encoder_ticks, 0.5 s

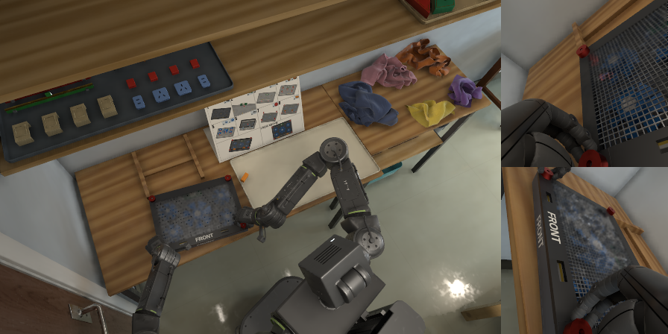R joints 98 38 -114 131 42 -64 87, 426 -51 52, 0 1 -100, 92 38 0, 16, tips 12 25 104, 20 53 105, 5 56 105, -8 34 52, -18 33 47. L joints 106 51 -125 106 58 -45 66, 565 226 51, -2 1 -100, -100 9 2, 18, tips 13 -24 104, 20 -56 105, 5 -55 105, -8 -34 54, -18 -33 49. Torso joints 604. Base. Camera 126 281 1362, 31 -35 -88, -70 -71 4
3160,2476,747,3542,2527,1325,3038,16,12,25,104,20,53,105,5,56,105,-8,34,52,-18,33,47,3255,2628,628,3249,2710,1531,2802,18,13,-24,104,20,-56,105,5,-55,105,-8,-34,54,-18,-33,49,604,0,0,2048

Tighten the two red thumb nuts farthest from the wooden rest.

3261,2262,673,3490,2697,1103,3554,3,14,31,102,19,50,104,5,51,103,-8,34,48,-18,34,43,3128,2658,789,3033,3408,1557,1554,2,14,-40,98,19,-44,102,5,-44,101,-8,-34,51,-17,-33,46,603,0,0,2048
